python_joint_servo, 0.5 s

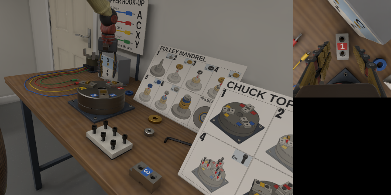R joints 14 32 26 73 8 43 -45, 722 -141 87, 13 7 -99, 44 -90 0, 54. Torso joints 253. Camera -149 -656 408, 87 28 -41, 35 -93 11
arm.servo_j([0.239, 0.559, 0.459, 1.268, 0.139, 0.748, -0.791])
arm.gripper.move(0.054)
torso.move(0.253)

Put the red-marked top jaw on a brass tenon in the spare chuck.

arm.servo_j([0.242, 0.610, 0.490, 1.257, 0.152, 0.673, -0.804])
